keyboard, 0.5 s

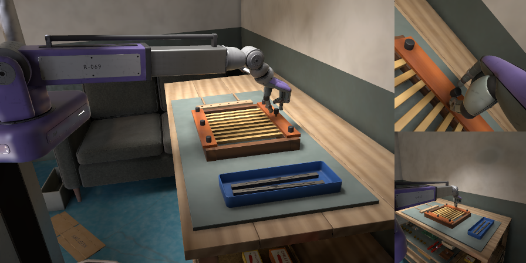R 255 427 1103, 0 100 0, 93 0 38, 10, tips 15 28 122, 15 70 123, 6 36 87, -9 31 78, -18 32 70. Base. Camera 521, -3 41 91, 100 7 0

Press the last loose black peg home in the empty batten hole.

> f2 x10 thumb 0 6 0 index 1 -6 -1
